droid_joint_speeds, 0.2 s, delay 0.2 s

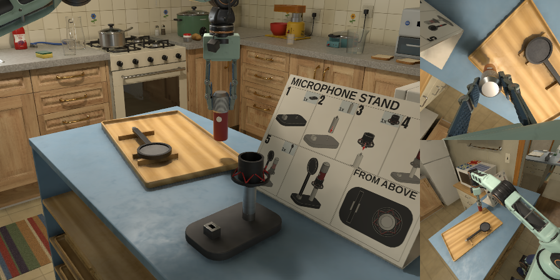R joints 2 62 -28 43 25 79 -72, 693 -136 174, 0 0 -100, -78 63 0, 45. Torso joints 430. Base. Camera 8 -957 490, 57 73 -37, 79 -62 0

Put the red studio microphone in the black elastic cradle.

[0.12, -0.22, -0.05, 0.17, -0.03, 0.07, 0.02, 0.74, 0.000, 0.000, 0.000, 0.00]
